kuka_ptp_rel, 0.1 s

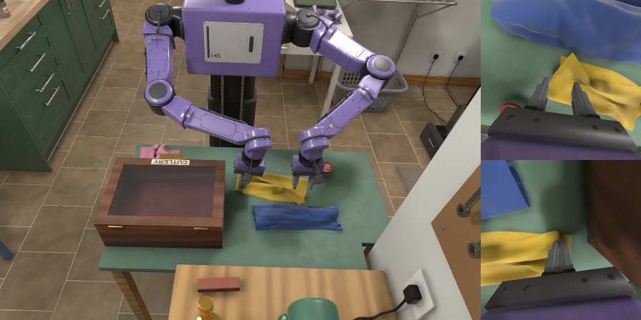R joints 66 1 93 71 -79 -115 -72, 472 48 25, 1 -17 -98, 1 -98 17, 2. L joints 73 56 87 103 -76 -92 -104, 481 251 40, 0 2 -100, 1 -100 -2, 44. Torso joints 835. Base. Camera 1200 9 931, -68 2 -73, -1 100 4

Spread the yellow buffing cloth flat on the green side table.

R: PTP_REL {A1 0.07, A2 0.02, A3 0.00, A4 0.12, A5 0.11, A6 -0.10, A7 0.13}
R: GRIP(0.0)
L: PTP_REL {A1 -0.18, A2 -1.18, A3 0.64, A4 -1.56, A5 0.16, A6 -1.09, A7 0.06}
